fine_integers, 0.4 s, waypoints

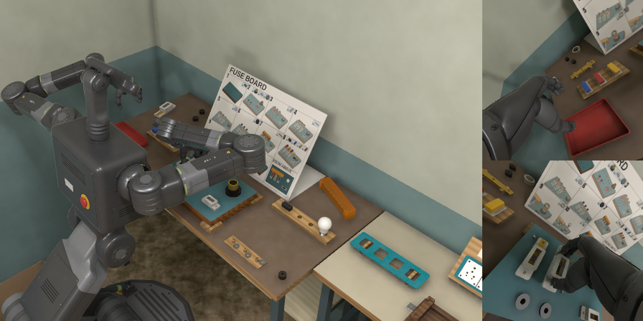R 371 13 100, 0 0 -100, 100 1 0, 50, tips 15 13 124, 24 78 125, 6 78 125, -10 43 56, -22 42 51. L 362 407 172, 0 0 -100, -100 0 0, 69, tips 15 -5 124, 24 -89 126, 6 -89 125, -10 -40 66, -22 -39 59. Base. Camera -507 -1193 1272, 53 58 -62, 74 -67 1
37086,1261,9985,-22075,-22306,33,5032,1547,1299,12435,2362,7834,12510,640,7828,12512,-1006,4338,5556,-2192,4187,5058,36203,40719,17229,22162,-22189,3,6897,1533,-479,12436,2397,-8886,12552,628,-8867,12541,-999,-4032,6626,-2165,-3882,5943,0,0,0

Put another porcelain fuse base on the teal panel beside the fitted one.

37285,1391,9596,-22077,-22403,87,3579,1710,4024,11919,2249,6506,12309,598,6501,12188,-1019,4367,5542,-2152,4188,5053,36192,40715,17236,22193,-22226,-26,6877,1590,-410,12431,2399,-9005,12545,624,-8851,12543,-1004,-4050,6589,-2120,-3928,5910,33,4,2
